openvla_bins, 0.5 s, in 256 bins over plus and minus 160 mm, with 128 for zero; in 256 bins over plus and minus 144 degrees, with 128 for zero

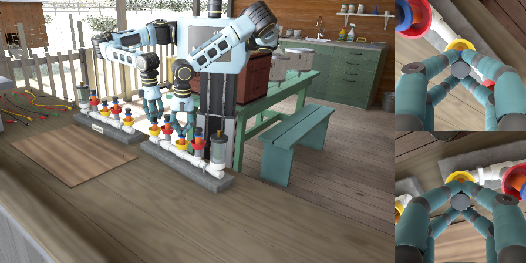R -174 -61 1218, 5 89 45, 53 36 -77, 0, tips 19 -6 132, 19 9 131, -19 8 131, -19 -8 131. L -55 -9 1105, -3 88 48, 100 3 0, 2, tips 19 9 131, 19 -9 132, -19 -8 131, -19 8 131. Base. Camera 1465, 3 -92 -40

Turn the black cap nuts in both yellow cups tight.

128 128 129 127 145 136 0 127 147 115 128 102 108 128 102 109 128 154 109 128 128 128 127 145 135 1 128 109 116 128 155 107 128 156 108 128 100 107 128 128 128
